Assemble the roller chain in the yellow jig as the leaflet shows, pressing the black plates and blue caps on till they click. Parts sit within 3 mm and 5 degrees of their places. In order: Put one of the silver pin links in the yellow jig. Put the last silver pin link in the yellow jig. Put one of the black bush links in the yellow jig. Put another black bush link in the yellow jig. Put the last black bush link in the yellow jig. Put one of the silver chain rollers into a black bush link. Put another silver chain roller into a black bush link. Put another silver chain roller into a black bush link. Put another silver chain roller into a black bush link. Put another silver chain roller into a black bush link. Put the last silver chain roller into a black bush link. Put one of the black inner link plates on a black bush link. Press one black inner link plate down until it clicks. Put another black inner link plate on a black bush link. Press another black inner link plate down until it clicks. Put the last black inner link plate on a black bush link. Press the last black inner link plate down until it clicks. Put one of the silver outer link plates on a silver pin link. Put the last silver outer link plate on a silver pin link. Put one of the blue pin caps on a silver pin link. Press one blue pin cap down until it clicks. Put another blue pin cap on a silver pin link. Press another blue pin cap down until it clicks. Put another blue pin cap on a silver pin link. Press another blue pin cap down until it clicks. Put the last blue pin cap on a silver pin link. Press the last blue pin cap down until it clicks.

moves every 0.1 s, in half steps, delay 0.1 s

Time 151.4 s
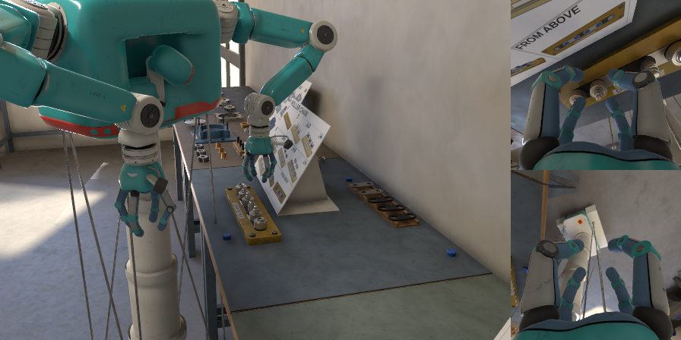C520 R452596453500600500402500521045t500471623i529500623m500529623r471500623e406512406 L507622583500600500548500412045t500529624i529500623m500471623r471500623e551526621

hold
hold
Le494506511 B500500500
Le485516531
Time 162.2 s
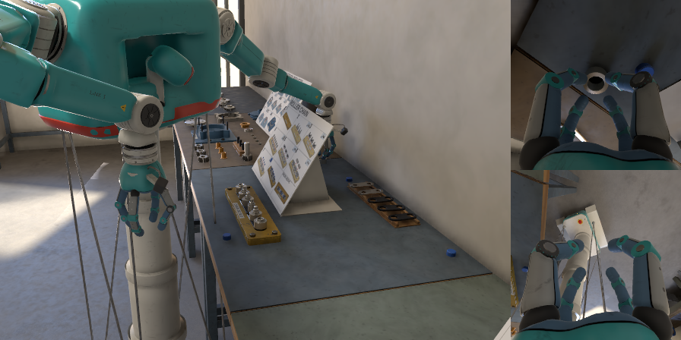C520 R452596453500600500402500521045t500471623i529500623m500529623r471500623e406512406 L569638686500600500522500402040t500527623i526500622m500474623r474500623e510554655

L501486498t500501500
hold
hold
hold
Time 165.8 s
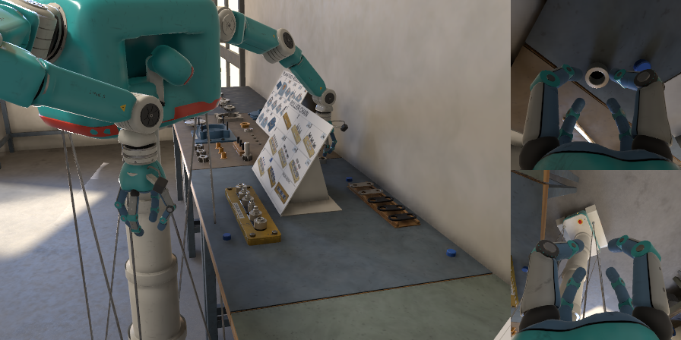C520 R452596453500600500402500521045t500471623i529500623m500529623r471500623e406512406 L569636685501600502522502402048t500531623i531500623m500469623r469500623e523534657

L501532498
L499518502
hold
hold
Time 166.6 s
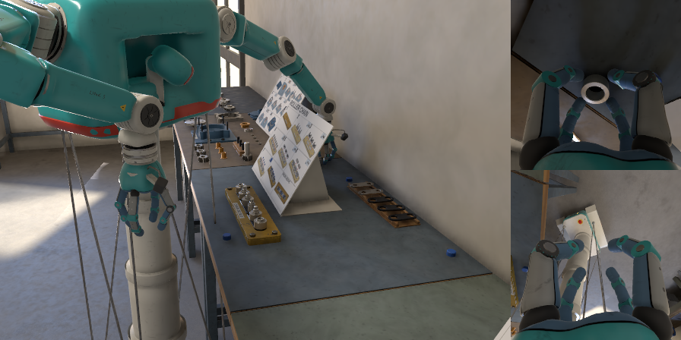C520 R452596453500600500402500521045t500471623i529500623m500529623r471500623e406512406 L569643685502600506522506403042t500527623i527500623m500472623r472500623e523540654

Lt500496500i496500500m500505500r505500500
Lt500494499i492500498m500508498r508500498
Lt500488495i482500492m500517493r517500493
Lt500484492i476500487m500523488r523500488
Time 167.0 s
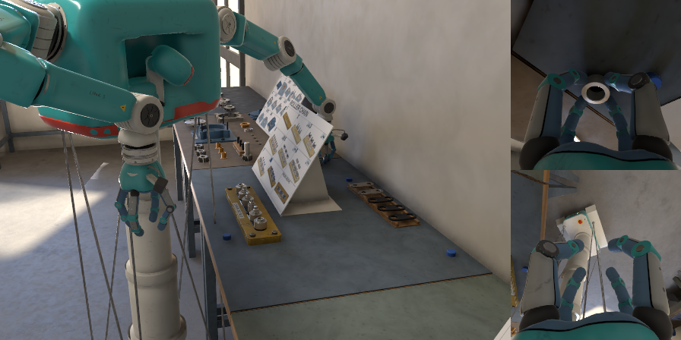C520 R452596453500600500402500521045t500471623i529500623m500529623r471500623e406512406 L569643685502600506522506403032t500523623i523500623m500477623r477500623e523540654

hold
hold
Li478500489
L501494498
L501472492500498500500
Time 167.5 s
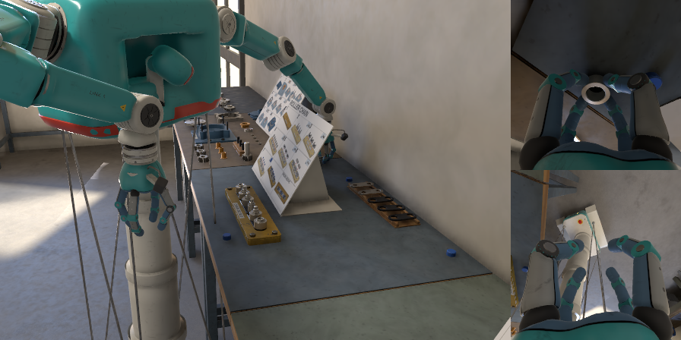C520 R452596453500600500402500521045t500471623i529500623m500529623r471500623e406512406 L569643685502600506522506403029t500521622i521500622m500479622r478500622e523540654

L502446482
L504432453500494500500
L506432424498488499500
L508434412497486501500
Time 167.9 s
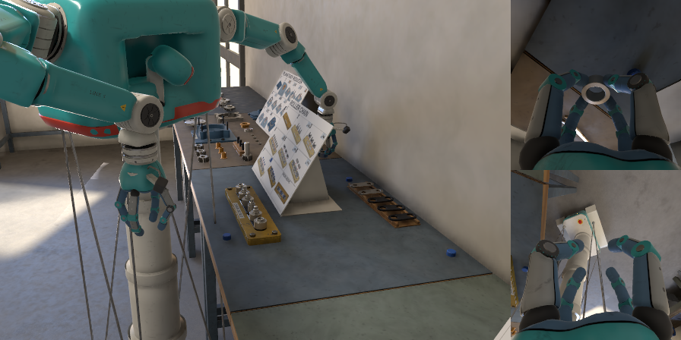C520 R452596453500600500402500521045t500471623i529500623m500529623r471500623e406512406 L570634679502600507524506403029t500521622i521500622m500479622r478500622e525526657

L509436408499488502500
L509436408500488500500
L507436407500486500500
L507438407497486501500
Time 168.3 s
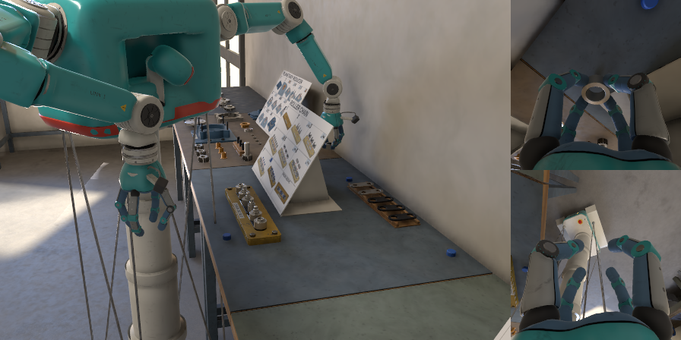C520 R452596453500600500402500521045t500471623i529500623m500529623r471500623e406512406 L572620660502600507533506406029t500521622i521500622m500479622r478500622e528508656

L509438408497486501500
L511438408500486500500
L511438408500488500500
L509436408499488502500
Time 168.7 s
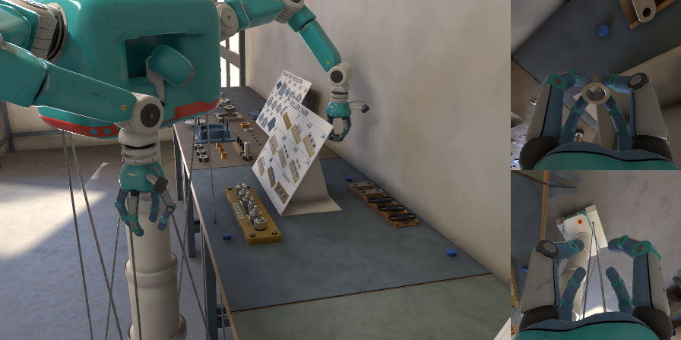C520 R452596453500600500402500521045t500471623i529500623m500529623r471500623e406512406 L575607639501600506542505410029t500521622i521500622m500479622r478500622e528500654

L509436408500486500500
L507436407500486500500
L503438408499488502500
L497440406498488499500
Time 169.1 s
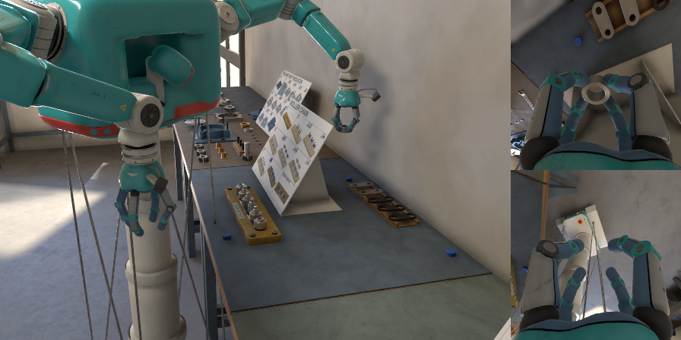C520 R452596453500600500402500521045t500471623i529500623m500529623r471500623e406512406 L577593619500600507551506414029t500521622i521500622m500479622r478500622e530498652

L491444404498486499500
L483446405499486502500
L474448406500488500500e527508471
L465450405500488500500
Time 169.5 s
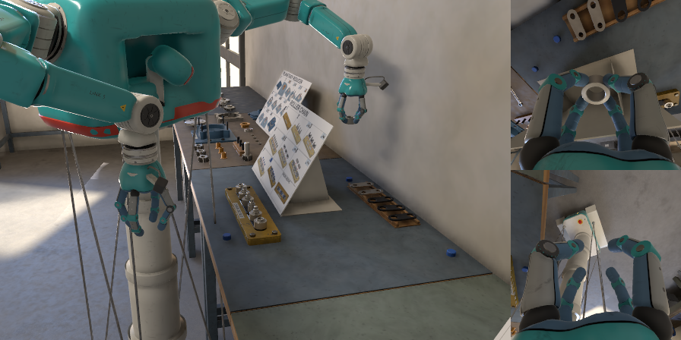C520 R452596453500600500402500521045t500471623i529500623m500529623r471500623e406512406 L575581598499600506559505420029t500521622i521500622m500479622r478500622e535500648

L461452406500488500500
L459454405499486502500
L458454407499486502500
L454460408500486500500
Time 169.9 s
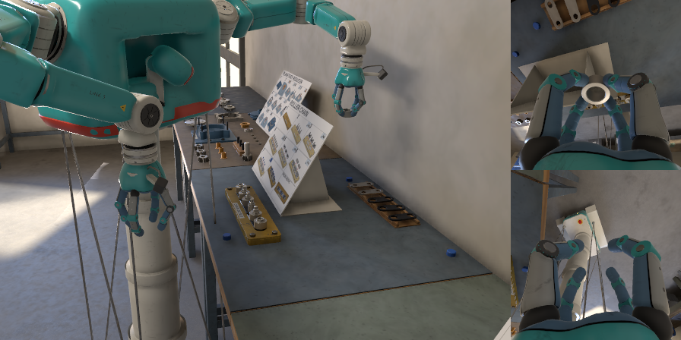C520 R452596453500600500402500521045t500471623i529500623m500529623r471500623e406512406 L568570577499600506567505426029t500521622i521500622m500479622r478500622e542503640

L448470407500486500500
L438494417500486500500
L430520429500484500500
L425548448500484500500
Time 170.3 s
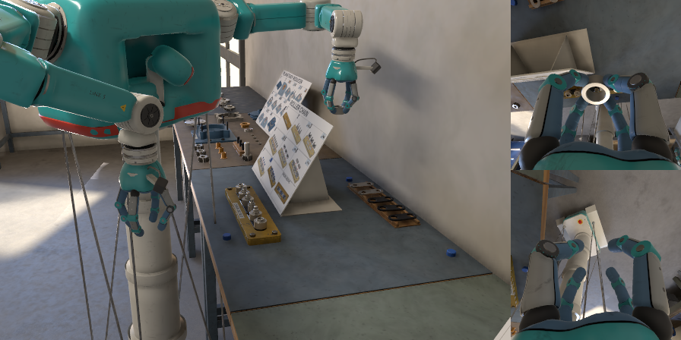C520 R452596453500600500402500521045t500471623i529500623m500529623r471500623e406512406 L557565557498600506574505433029t500521622i521500622m500479622r478500622e550509626

L425566467500486500500
L426578482499486502500
L426580493497486501500e499550478
L425580501498486499500
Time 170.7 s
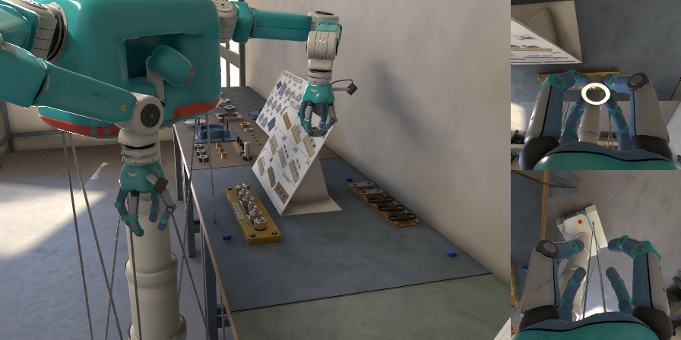C520 R452596453500600500402500521045t500471623i529500623m500529623r471500623e406512406 L541579548497600506581506442029t500521622i521500622m500479622r478500622e553520616

L424578511500488500500
L423576520500488500500
L422572528500486500500
L422570534500486500500
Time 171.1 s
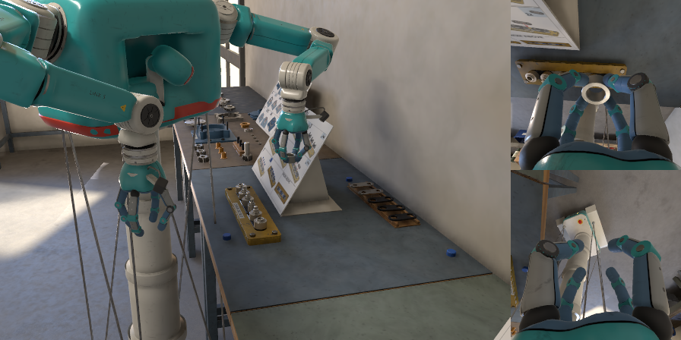C520 R452596453500600500402500521045t500471623i529500623m500529623r471500623e406512406 L525597549497600505586505450029t500521622i521500622m500479622r478500622e551532614

L424570537500488500500
L427570538500490500500
L432570536500490500500
L453564526500492500500
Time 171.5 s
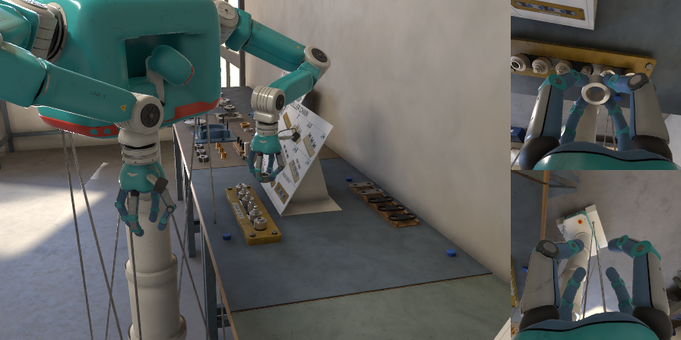C520 R452596453500600500402500521045t500471623i529500623m500529623r471500623e406512406 L508614557496600505591505458029t500521622i521500622m500479622r478500622e545547616

L474554514500496500500e480530503
L490528505
L497506501
L499498502
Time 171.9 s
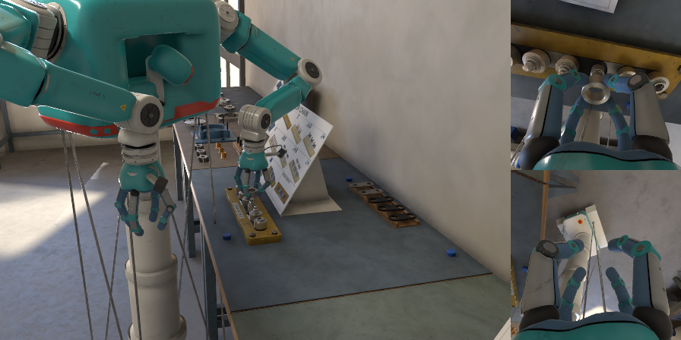C520 R452596453500600500402500521045t500471623i529500623m500529623r471500623e406512406 L501625560496600505592505462029t500521622i521500622m500479622r478500622e540554617

hold
hold
hold
hold
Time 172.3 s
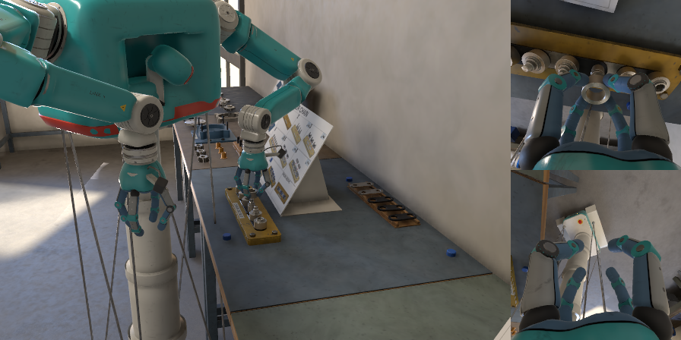C520 R452596453500600500402500521045t500471623i529500623m500529623r471500623e406512406 L501625560496600505592505462029t500521622i521500622m500479622r478500622e540554617

hold
hold
L499510502
L499524502
